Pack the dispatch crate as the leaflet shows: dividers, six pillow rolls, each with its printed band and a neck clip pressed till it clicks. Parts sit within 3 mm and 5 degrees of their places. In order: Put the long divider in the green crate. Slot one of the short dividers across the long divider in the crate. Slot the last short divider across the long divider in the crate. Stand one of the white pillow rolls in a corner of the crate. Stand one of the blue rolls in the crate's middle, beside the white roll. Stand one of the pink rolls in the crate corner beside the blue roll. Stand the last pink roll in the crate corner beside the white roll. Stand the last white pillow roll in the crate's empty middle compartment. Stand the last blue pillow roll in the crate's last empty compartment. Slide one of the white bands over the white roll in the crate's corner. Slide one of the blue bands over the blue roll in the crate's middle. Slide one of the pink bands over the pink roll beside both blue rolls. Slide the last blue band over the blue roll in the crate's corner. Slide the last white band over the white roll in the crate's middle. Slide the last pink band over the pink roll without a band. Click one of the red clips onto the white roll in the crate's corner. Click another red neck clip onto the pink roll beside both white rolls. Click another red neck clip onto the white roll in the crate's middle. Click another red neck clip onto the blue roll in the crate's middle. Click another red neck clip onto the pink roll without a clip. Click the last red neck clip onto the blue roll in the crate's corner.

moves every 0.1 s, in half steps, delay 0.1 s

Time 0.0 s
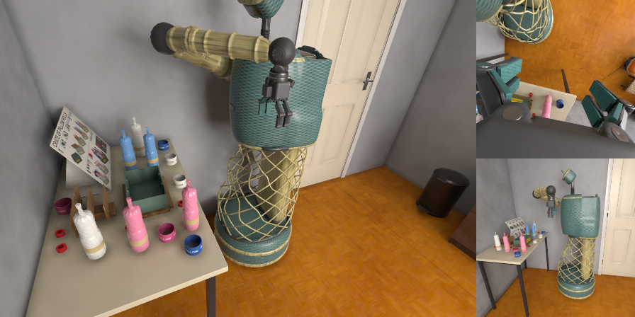C532 R533589458499600500540500408112e429533517

hold
B500500502
B500500507
B500500513
B500500520
B500500527
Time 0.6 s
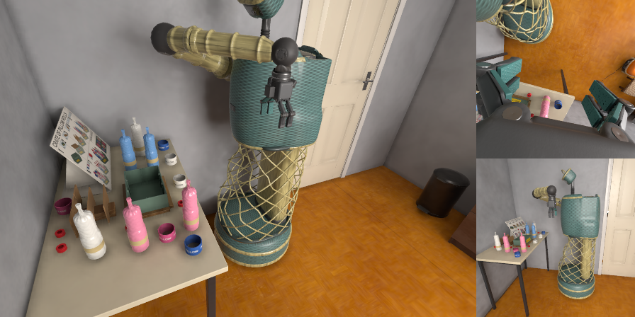C532 R536589458499600500543500410112e430533515

R503500500 B500500533
B500500539
B500500544
B500500550
B500500556
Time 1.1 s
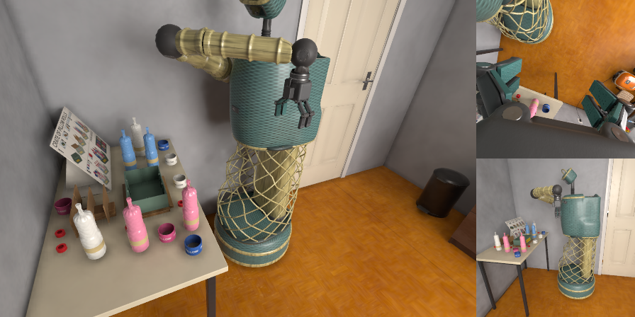C532 R552589458499600500555500417112e439533500

B500500560
B500500564
B500500569
B500500573
R503500500 B500500576
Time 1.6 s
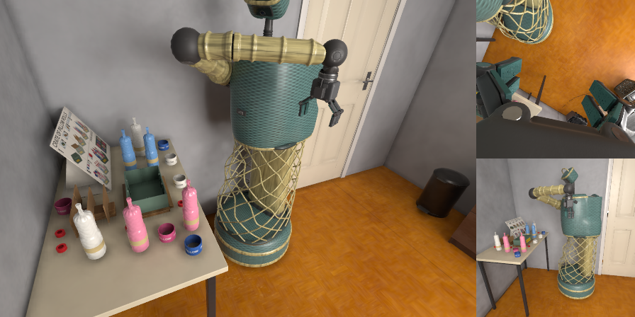C532 R579589464499600500574501433112e458533478

B500500578
B500500580
B500500581
B500500583
B500500583
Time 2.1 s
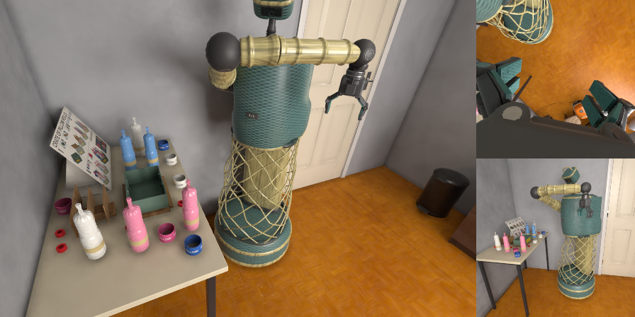C532 R609589480499600500591501459112e489533456

B500500583
B500500583
B500500582
B500500580
B500500577
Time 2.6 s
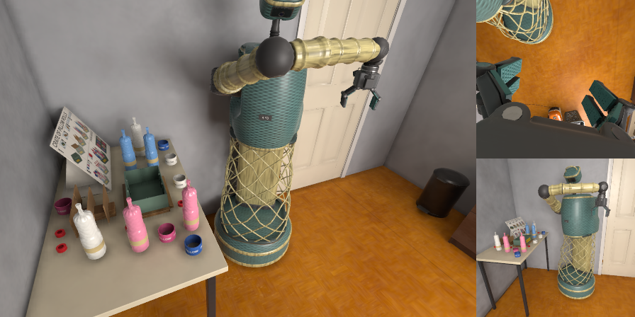C532 R634589505499600500599501489112e527533445

B500500575
B500500572
B500500568
B500500564
B500500560
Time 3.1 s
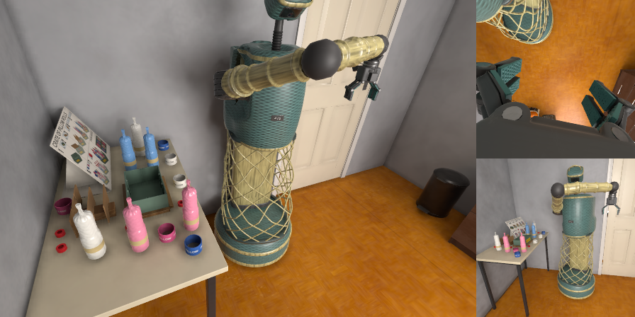C532 R647589533499600499599501517112e562533445

R499500498 B500500555
B500500549
B500500544
B500500538
B500500532
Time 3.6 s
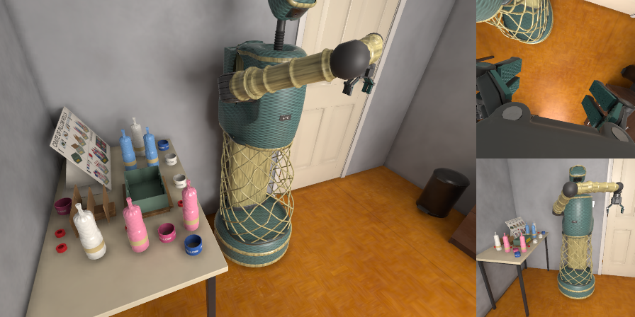C532 R652589553500600499593501536112e586533452

B500500526
B500500519
B500500512
R499500498 B500500506
B502500502
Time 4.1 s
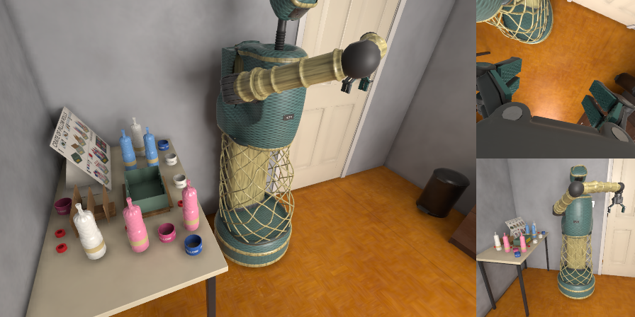C532 R653589562500600499590501543112e597533456

B508500500
B516500499
R502500496 B523500499
B529500500
B536500500
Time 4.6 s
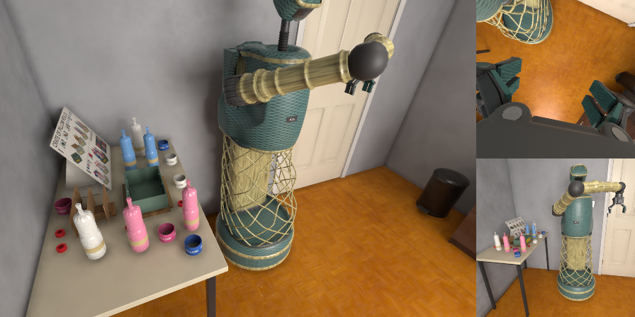C532 R656589554500600499590501543112e600533450

B543500500
B549500500
B554500499
B558500499
B562500500
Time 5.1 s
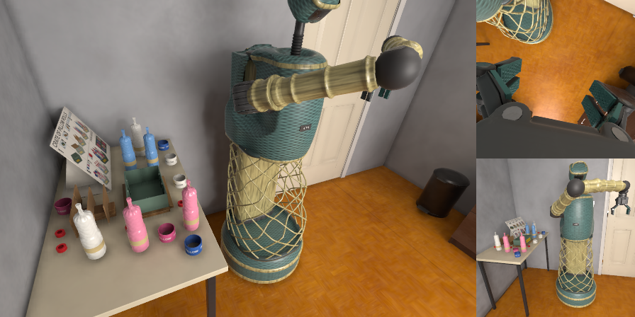C532 R668589531500600499590501543112e610533428

B566500500
B569500500
B570500500
B570500500
B571500500
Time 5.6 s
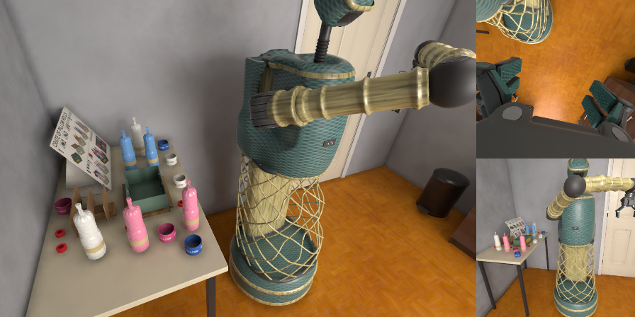C532 R684589497500600499590500543112e626533395

B570500499
B568500499
B567500500
B564500500
B559500500
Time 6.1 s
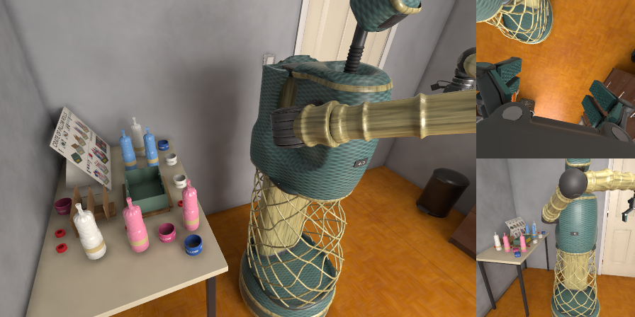C532 R700589462500600499590500543112e642533360

B555500500
B550500500
B544500500
B538500500
B531500500
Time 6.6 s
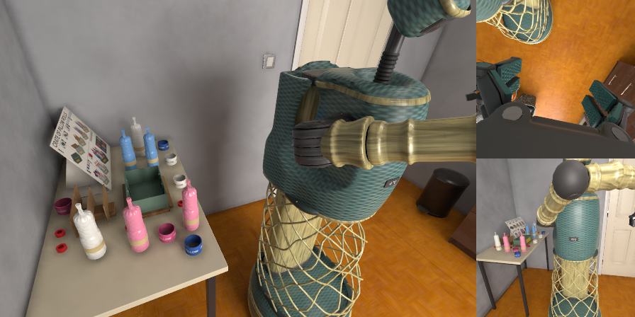C532 R712589437500600499590500543112e655533334

B524500500
B517500500
B510500500
B504500499
B500500495
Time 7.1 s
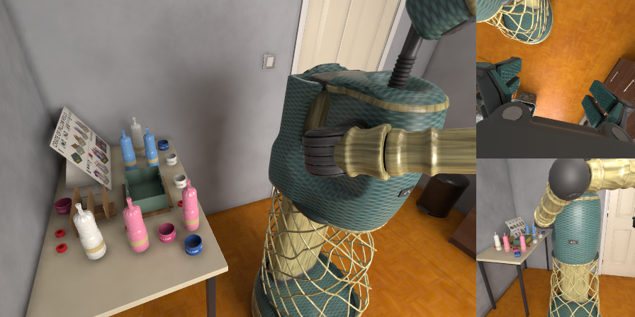C532 R716589428500600499590500543112e660533323

B499500488
B499500481
B500500474
R499500498 B500500467
B499500461
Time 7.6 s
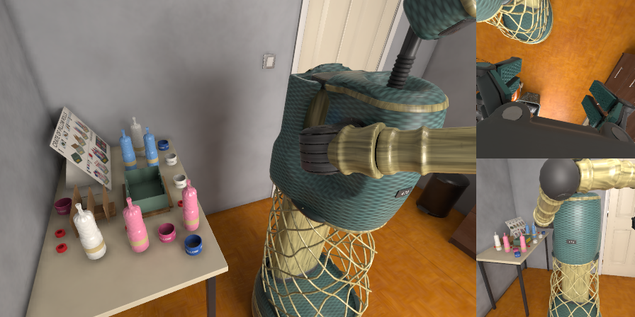C532 R716589421500600499593501536112e654533320

B499500455
R500498500 B500500449
B500500444
B500500439
R498500501 B500500435
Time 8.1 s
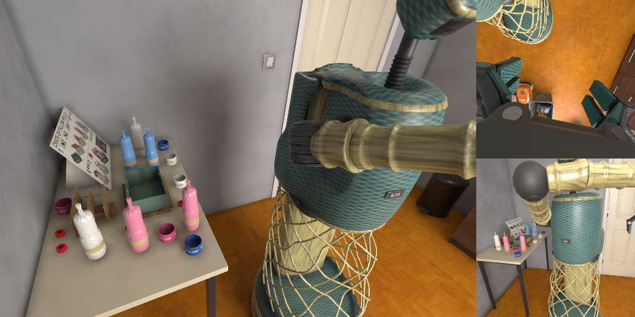C532 R711589400500600499598501518112e632533313

B500500431
B500500427
B500500423
B500500421
B500500419
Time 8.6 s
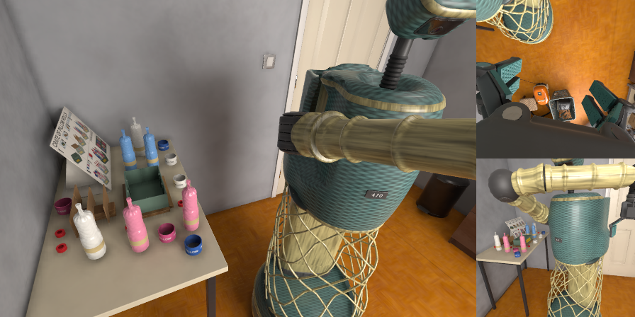C532 R697589372499600500600501490112e598533311

R500500500 B500500418
B500500418
B500500418
B500500418
B500500418
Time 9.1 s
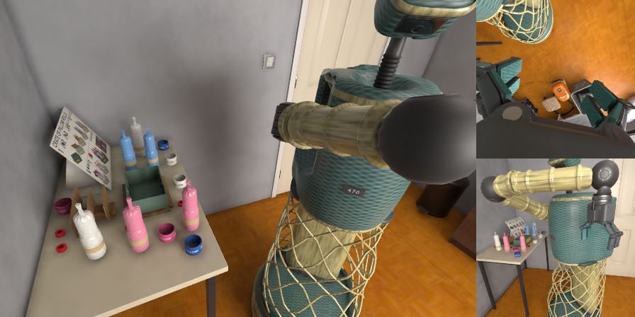C532 R673589347499600500591501460112e560533319

B500500420
B500500423
B500500426
B500500429
B500500433
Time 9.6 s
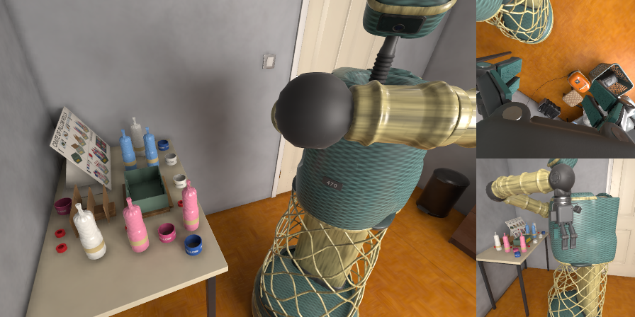C532 R644589331499600500575501434112e527533339

B500500437
B500500442
B500500447
B500500453
B500500459
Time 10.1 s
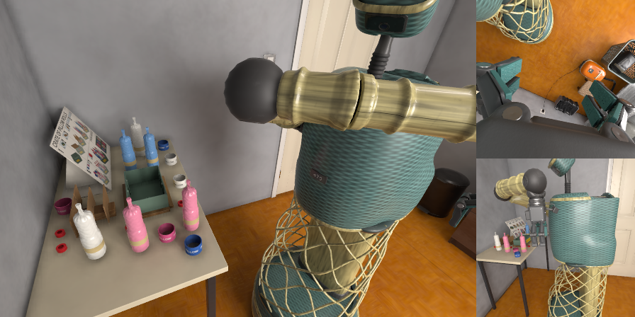C532 R620589325499600500559500419112e507533360

B500500465
R503500500 B500500472
B500500479
B500500485
B500500492
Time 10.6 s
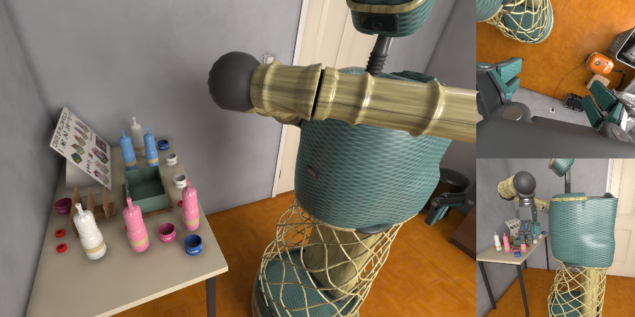C532 R607589325499600500549500413112e499533373

hold
hold
hold
R477496510500504500460
R452494519499510498460
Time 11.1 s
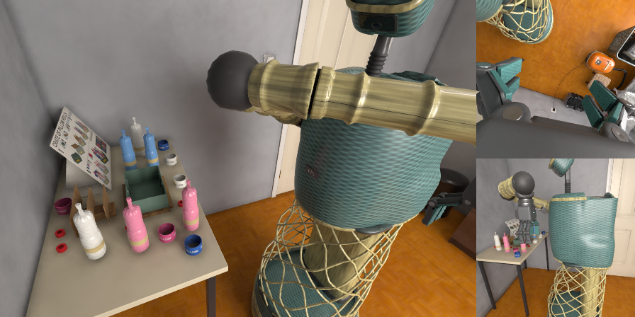C532 R606589325499600500548501412112e498533374

R425500530499514498460
R407506536500516500472
R402510537502518499500
R402512537502518499500
R401514538501518502500
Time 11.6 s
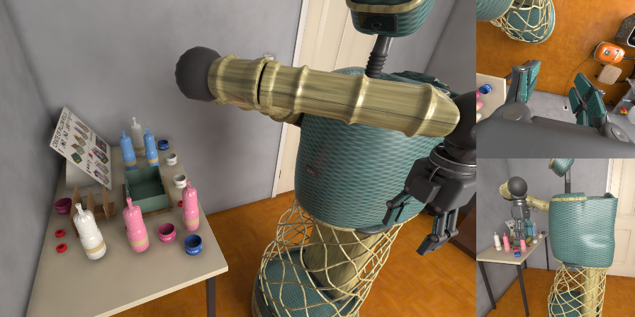C532 R583591333501600500535499406064e479534388

R401512538501520502500
R401512538501520502500
R398514538501518502500
R401516538500518500500e438524590
R401514538500520500500e444526591
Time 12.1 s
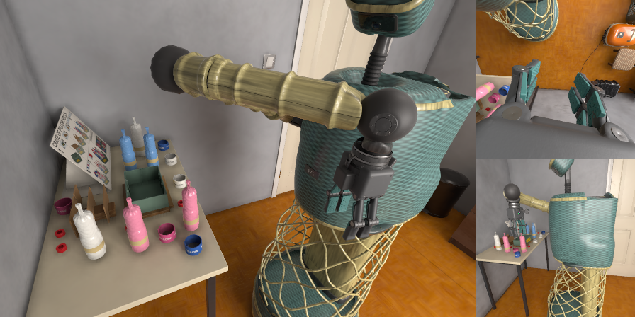C532 R555594344500600499517499402064e459538411

R401514538501518502500
R402514537501518502500
R402514537501518502500
R401514538501518502500
R401514538501518502500e469526594
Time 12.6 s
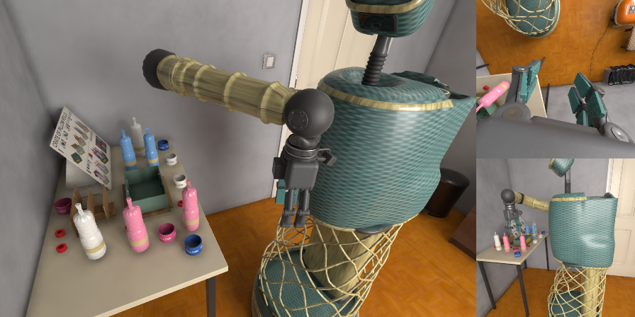C532 R528599354501600499500499400064e445544438

R404514539501520502500e473528593
R402514537501520502500e479522594
R402514537501518502500e483520593
R402514537500518500500e490522589
R402514537501518502500e492524584
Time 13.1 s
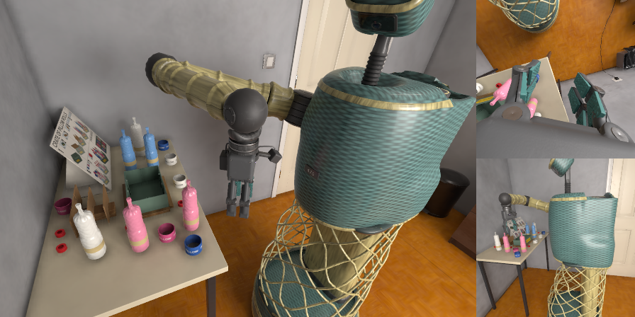C532 R500603365501600500482500402064e438551464

R401514538501518502500
R402514537501520502500
R402514537501520502500
R402512537500518503500e504522570
R402512537498518501500
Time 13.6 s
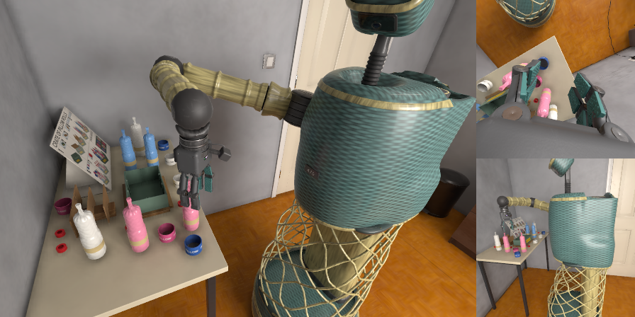C532 R473607375501600500464500407064e437557487

R402514537500518500500
R401514538501518502500
R402514537501520502500
R402514537501520502500e507520542
R402514537501518502500
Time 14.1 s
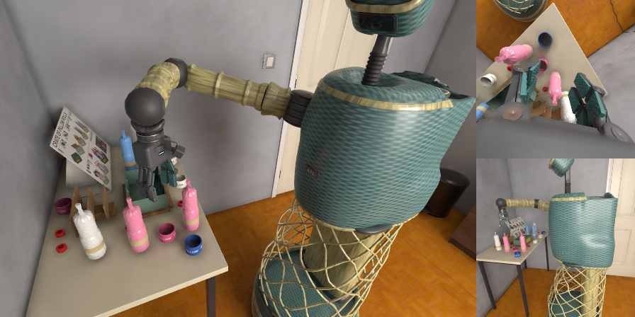C532 R445611385501600500448500415064e439562504

R402514537500518503500
R404514536500518503500
R404514536501518502500
R402514537501518502500e503514518
R401514535498518501500e503516518
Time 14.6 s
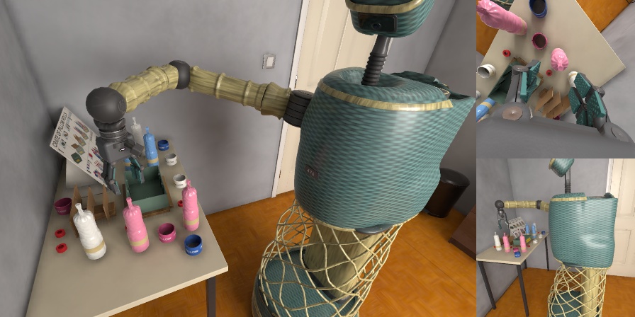C532 R417615396501600500434501425064e440566512

R402514537498518501500e502510509
R402514537501520502500e501508504
R403514534501520502500e499508498
R403514534500518503500e498508497
R403516534500518503500e497510492
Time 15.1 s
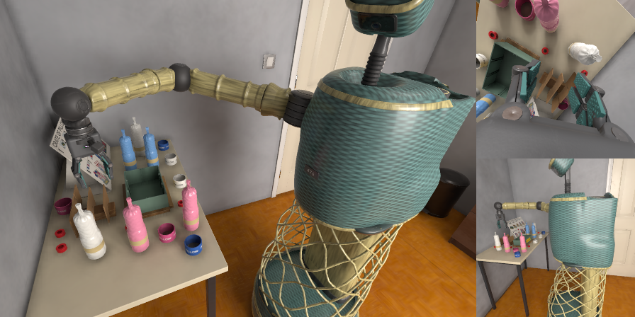C532 R390619406501600500421501438064e441569515

R406522535501518502500
R406528532501518502500
R409538529500516503500
R418550528500516503500
R439560522500512503500
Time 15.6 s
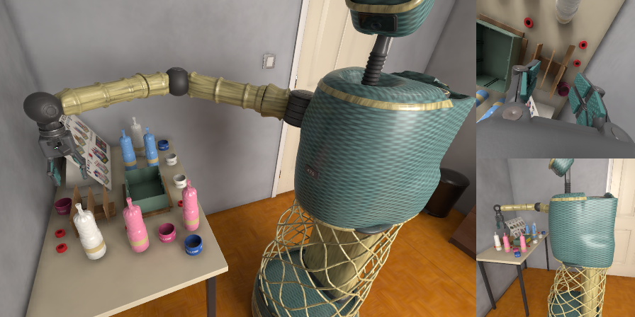C532 R364628416501600500412501453064e439572510

R459560512500508503500
R478548504
R493530498
R502514496
R502504496501500502500
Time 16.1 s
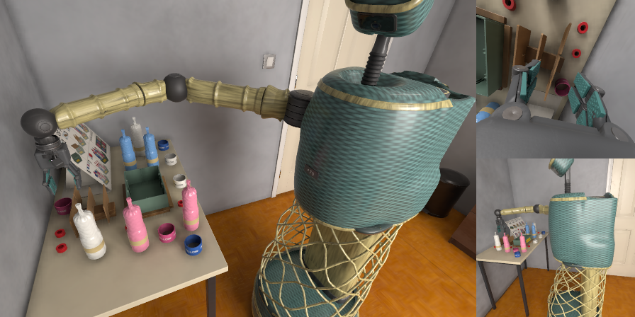C532 R355641419501600500410501457064e438578506

hold
hold
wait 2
R502498499
R503496498
hold
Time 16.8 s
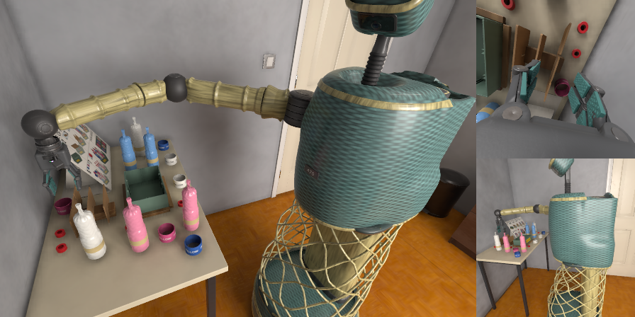C532 R355641419500600500410500457064e438578506

hold
hold
R500526503500504500460e501520504
R499554506500506500460
R499572506500504500460
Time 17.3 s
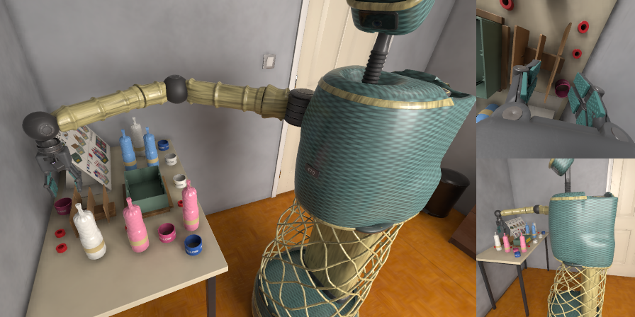C532 R356644419500600500409500459056e437579506

R500574503500500500473
R500554500
R502530499
R503512498
hold
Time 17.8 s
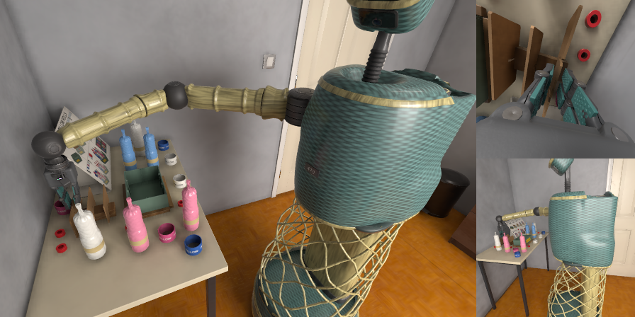C532 R355659420501600500409500459019e437586506

hold
R500498500500500500481
hold
hold
hold
hold
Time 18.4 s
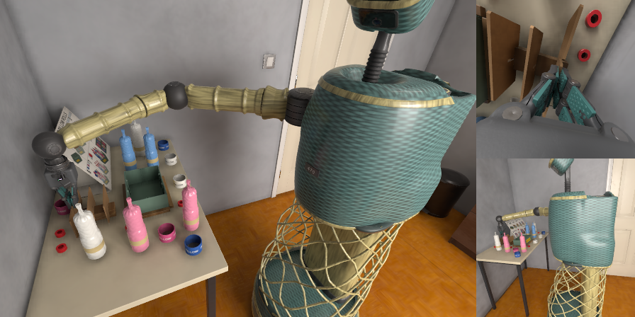C532 R355659420500600500409500459003e437586506

hold
R502474499e501498504
R503448500500498500500
R505420504
R510402507
R527408519
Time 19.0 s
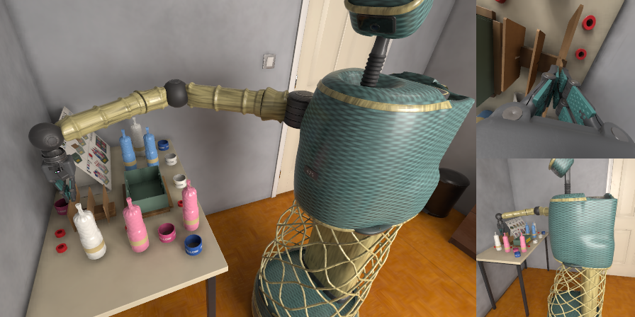C532 R355649420500600500409500459003e438582507

R547422535
R565442549500500500500e528484579
R577464554e534496587
R582486558
R583498560
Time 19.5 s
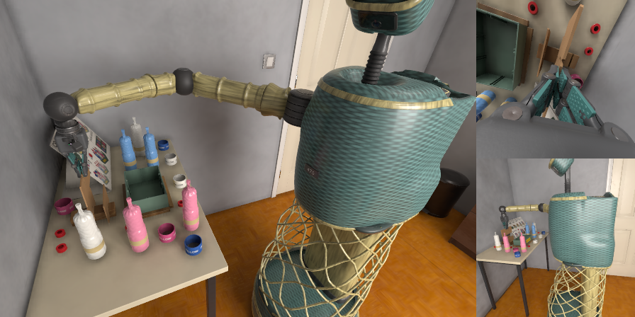C532 R369630431499600500409499459003e444575525

R584504564
R585510566
R586514563498500497500
R583516560495500494500e556520580
R574516554494500495500
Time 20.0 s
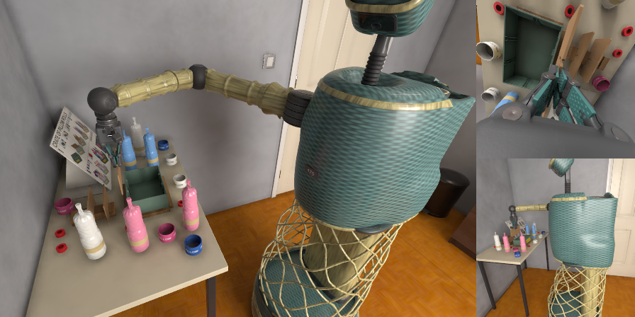C532 R392632448499600499409499459003e457576550

R561518544494500495500
R543516530
R523512517
R509508506
R503502500
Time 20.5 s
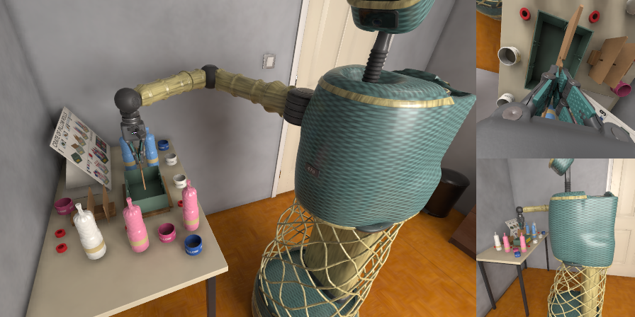C532 R406636459502600495409500459003e469579564

hold
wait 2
R502500499
R502500496
hold
hold
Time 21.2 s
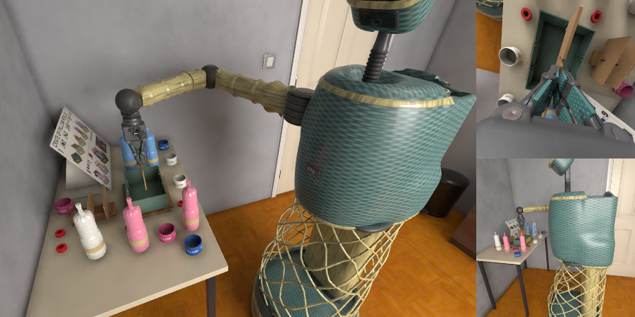C532 R407636459503600495409500459003e469579564

hold
hold
R501498502
R500500503
hold
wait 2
